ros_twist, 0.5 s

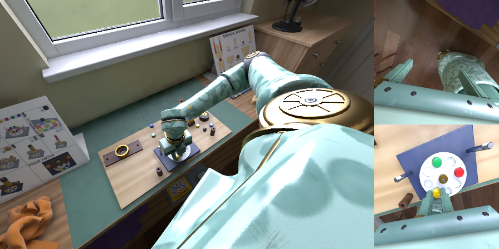R 344 -273 786, 0 0 -100, -37 -93 0, 19. L 243 297 673, 0 0 -100, 0 -100 0, 110. Base. Head -52 49. Camera 131 -62 1325, 40 -52 -76, -79 -61 0

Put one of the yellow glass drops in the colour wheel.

right_twist: {linear: {x: 0.000, y: 0.001, z: -0.010}, angular: {x: 0.00, y: 0.00, z: 0.00}}
right_gripper: {position: 0.034}
left_twist: {linear: {x: 0.000, y: 0.000, z: 0.000}, angular: {x: 0.00, y: 0.00, z: 0.00}}
left_gripper: {position: 0.110}
cmd_vel: {linear: {x: 0.000, y: 0.000}, angular: {z: 0.000}}
head: {pan: 0.00, tilt: 0.00}
